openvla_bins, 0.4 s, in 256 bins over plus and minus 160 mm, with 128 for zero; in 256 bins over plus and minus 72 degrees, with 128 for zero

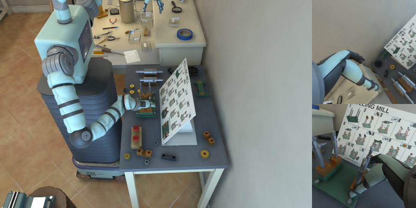R -61 11 1353, -2 20 98, 100 -3 2, 81, tips 13 -11 103, 18 89 104, 3 89 105. L -18 -501 1268, -3 65 76, -100 -3 -2, 75, tips 13 5 104, 18 -82 106, 4 -83 105. Base. Camera 1113, 0 -66 -75

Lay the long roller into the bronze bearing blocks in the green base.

129 82 64 124 125 126 255 128 128 128 128 128 128 128 128 128 124 178 199 127 157 176 180 128 124 128 128 131 128 128 130 128 128 128 128
